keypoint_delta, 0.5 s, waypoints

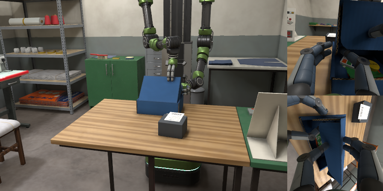R 158 362 1464, -15 82 -55, -21 -57 -79, 34, tips 0 -24 145, 12 27 146, -12 27 147. L 218 430 1443, -30 0 -96, -95 5 30, 17, tips 0 18 146, 12 -16 147, -12 -16 147. Base. Camera 1344, -1 30 96, 100 2 0

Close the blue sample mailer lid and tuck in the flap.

R500501500497491488503508510t500504499i500497499m500496500 L547487533478504512484507503t500500500i500499500m500499500 B500500500
